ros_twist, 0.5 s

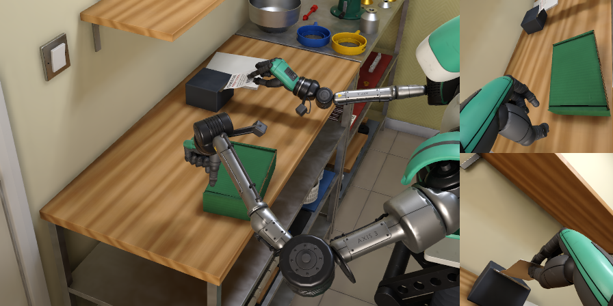R 673 -336 961, 92 -2 -40, 40 0 92, 0, tips 15 41 124, 18 51 126, 6 44 68, -10 40 60, -21 40 54. L 564 157 980, -1 0 -100, -63 78 1, 19, tips 15 -23 125, 15 -70 125, 7 -43 74, -10 -40 66, -21 -39 60. Base. Camera 60 1159 1863, 33 -73 -59, -90 -43 2

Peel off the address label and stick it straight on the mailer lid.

right_twist: {linear: {x: -0.112, y: 0.130, z: 0.057}, angular: {x: -0.01, y: 0.09, z: 0.11}}
right_gripper: {position: 0.000}
right_thumb: {thumb_x: 0.002, thumb_y: 0.001, thumb_z: -0.001}
right_index: {index_x: 0.000, index_y: 0.000, index_z: 0.000}
right_middle: {middle_x: 0.000, middle_y: 0.000, middle_z: -0.007}
right_ring: {ring_x: -0.001, ring_y: 0.002, ring_z: -0.005}
right_little: {little_x: -0.001, little_y: 0.002, little_z: -0.005}
left_twist: {linear: {x: 0.000, y: 0.000, z: 0.000}, angular: {x: 0.00, y: 0.00, z: 0.00}}
left_gripper: {position: 0.019}
left_thumb: {thumb_x: 0.000, thumb_y: 0.000, thumb_z: 0.000}
left_index: {index_x: 0.000, index_y: 0.000, index_z: 0.000}
left_middle: {middle_x: 0.000, middle_y: 0.000, middle_z: 0.000}
left_ring: {ring_x: 0.000, ring_y: 0.000, ring_z: 0.000}
left_little: {little_x: 0.000, little_y: 0.000, little_z: 0.000}
cmd_vel: {linear: {x: 0.000, y: 0.000}, angular: {z: 0.000}}
